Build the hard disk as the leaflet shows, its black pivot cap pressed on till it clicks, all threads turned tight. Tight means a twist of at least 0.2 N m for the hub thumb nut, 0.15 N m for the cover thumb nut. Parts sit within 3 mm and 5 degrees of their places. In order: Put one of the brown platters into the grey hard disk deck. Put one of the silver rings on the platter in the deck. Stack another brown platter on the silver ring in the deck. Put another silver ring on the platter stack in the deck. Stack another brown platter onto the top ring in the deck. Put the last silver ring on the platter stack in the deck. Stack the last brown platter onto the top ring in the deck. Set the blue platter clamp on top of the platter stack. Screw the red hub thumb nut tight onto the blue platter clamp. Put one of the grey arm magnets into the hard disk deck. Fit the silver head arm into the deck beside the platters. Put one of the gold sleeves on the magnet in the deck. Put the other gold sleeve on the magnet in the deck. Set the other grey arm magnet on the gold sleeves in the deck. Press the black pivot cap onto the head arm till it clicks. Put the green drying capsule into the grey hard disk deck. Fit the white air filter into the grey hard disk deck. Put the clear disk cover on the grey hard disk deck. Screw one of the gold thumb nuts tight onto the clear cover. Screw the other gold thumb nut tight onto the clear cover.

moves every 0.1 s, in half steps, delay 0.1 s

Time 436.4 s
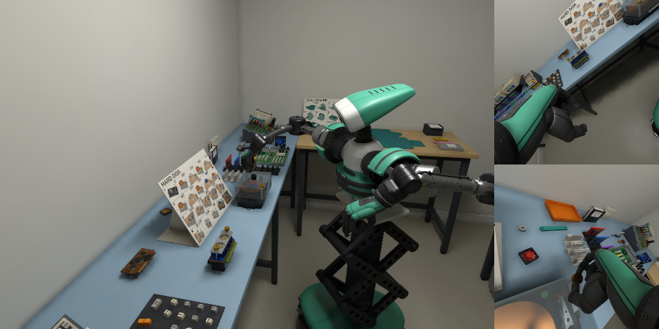C521 R497664637499600498461501592007t517531606i518562608m506545562r490542556l478542551e566612676 L578634446500600500597500475021t515478625i515428626m507457574r490460566l479461560e680605453

R499500498501618496500e436454432
R499498498502600499500e454454443
R499496498502556499500
R500498500501518498500
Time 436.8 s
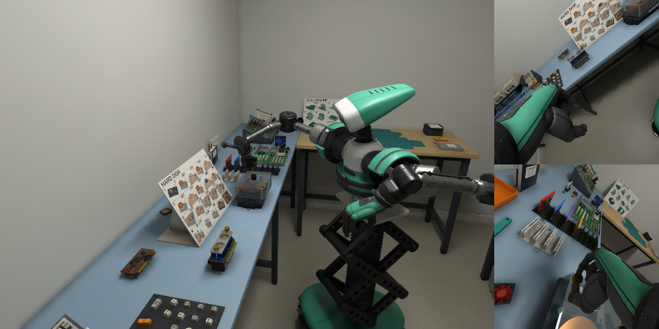C521 R497664636499600499540501591007t517531606i518562608m506545562r490542556l478542551e553604664 L578634446500600500597500474021t515478625i515428626m507457574r490460566l479461560e680605453

R500498500
hold
Rt501503498i501495498
Rt500501500i500499500
R500498500500482500500t500499500i500501500
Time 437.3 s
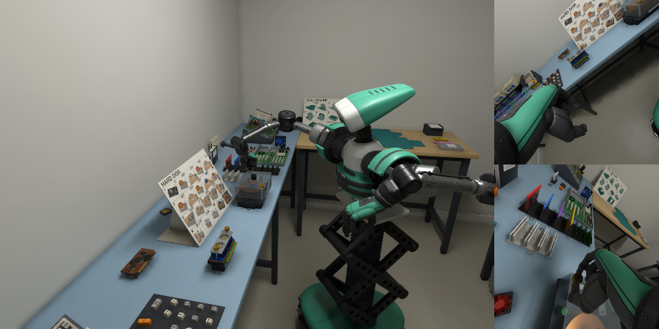C521 R497664636500600500547500588008t517531606i518562608m506545562r490542556l478542551e551603662 L578634446500600500597500475021t515478625i515428626m507457574r490460566l479461560e680605453

R499498502500438500500t500498500i500501500
R499500502500400500500t500497500i500501499e544506544
R499500502500386500500t500497500i500502499
R502500501500384500500t499495500i499505499m500499503r500499502l500499502
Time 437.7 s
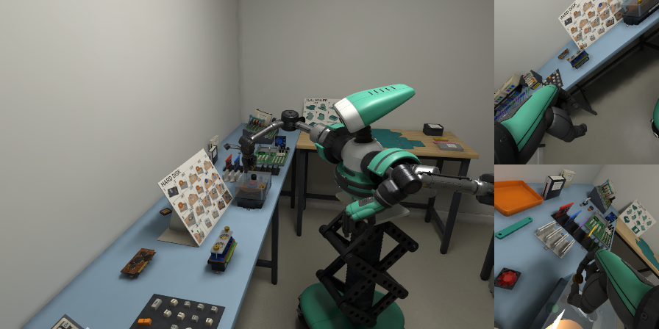C521 R497664636500600500498500600011t517529607i518564608m506545562r490542556l478542551e556603668 L578635446500600501597500474021t515478625i515428626m507457574r490460566l479461560e680605453

R500498500500382500500t500497500m500498507r500499504
R500498500500382500500m500499508l501498506
R499498502499384502500m500499507r500499506l501499503
R499500502499384502500m500500505l501497504
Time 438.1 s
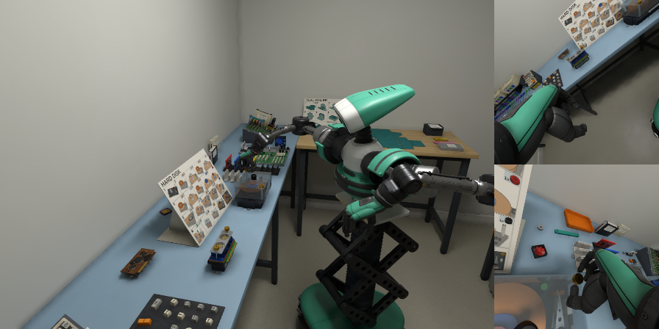C521 R497664636501600500422501563016t517525607i517569607m506543570r490541560l478540555e573615681 L578634446500600501597500475021t515478625i515428626m507457574r490460566l479461560e680605453

R499500502500386500500r500499504l501499503
R499500502500388500500i500499500m500500502e561526513
R498500501498394499500r500500502
R498502501498398499500l500500501
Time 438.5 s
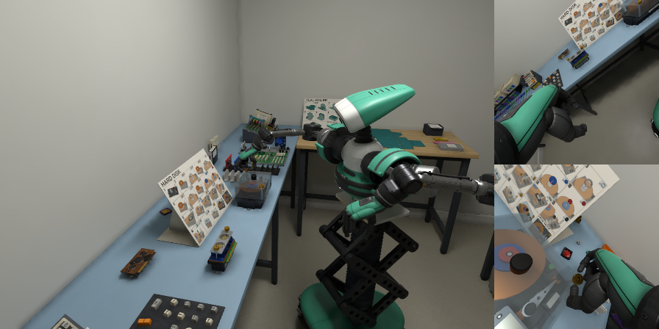C521 R497664636501600502401501484016t517525607i517569607m506543574r490540565l479539558e590626686 L578634446500600501597500475021t515478625i515428626m507457574r490460566l479461560e680605453

R498502501498396499500
R498500501496394499500
R498500499496390499500
R498500499498386499500
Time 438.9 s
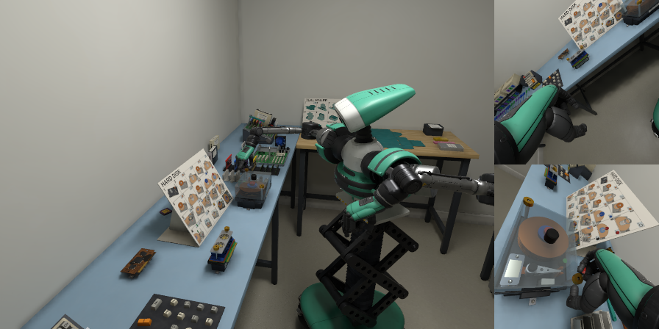C521 R496664636500600501441501420016t517525607i517568607m506543574r490540566l479539559e588623686 L578634446500600501597500474021t515478625i515428626m507457574r490460566l479461560e680605453

R499498498498384499500
R499500498501382498500
R501500498500382500500e403452441 Le500502500
R501500498500384500500
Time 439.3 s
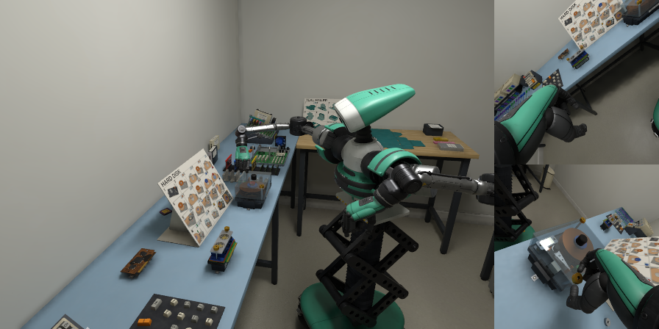C521 R496664636499600500522501403016t517525607i517568607m506543574r490540566l479539559e570614679 L578634446500600500597500475021t515478625i515428626m507457574r490460566l479461560e680605453

R501496498501416498500
R501500498501462496500
hold
hold
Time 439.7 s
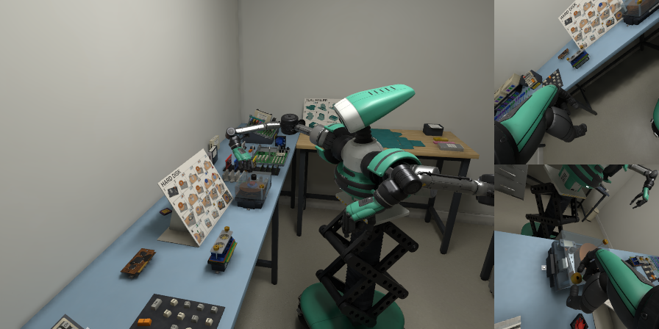C521 R496664636500600500565500424016t517525607i517568607m506543574r490540566l479539559e557609669 L578634445500600501597500475021t515478625i515428626m507457574r490460566l479461560e680605453

R502500501
hold
Rt500504500i500497501
Rt501505500i501495501
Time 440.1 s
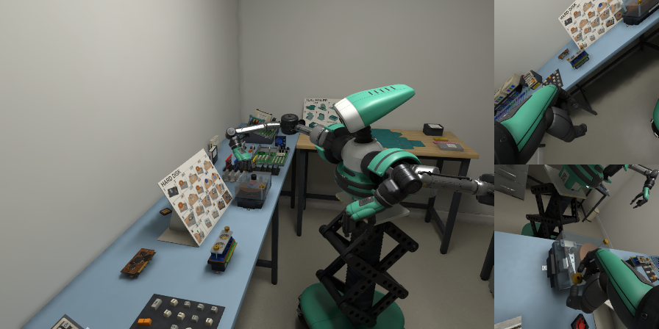C521 R496664636500600500565500424016t517525607i517568607m506543574r490540566l479539559e557609669 L578634446500600501597500475021t515478625i515428626m507457574r490460566l479461560e680605453

hold
Ri501494500
Rt500497500i501494500
Rt500498499i500499499
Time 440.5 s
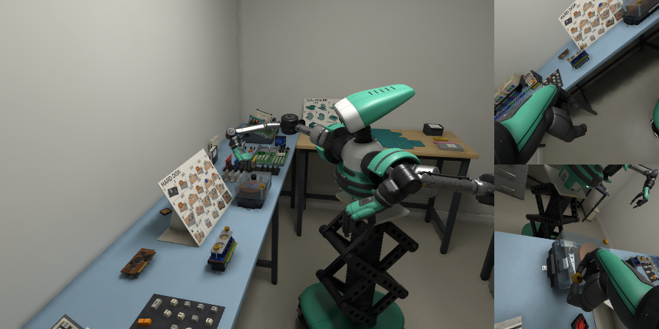C521 R496664636500600500565500424009t518529607i518563609m506543574r490540566l479539559e557609669 L578634446500600501597500475021t515478625i515428626m507457574r490460566l479461560e680605453

Rt500501499i500497498m500501499
Rt500505498i500495496m500500497r500500497l500501498
R499500502499514502500t500507498i501493497l501500497
R499500502499558502500t500505498i501494497m500500497l501500497
R499498504500598500500t501506498i502492497m500500497r500500497l501500498
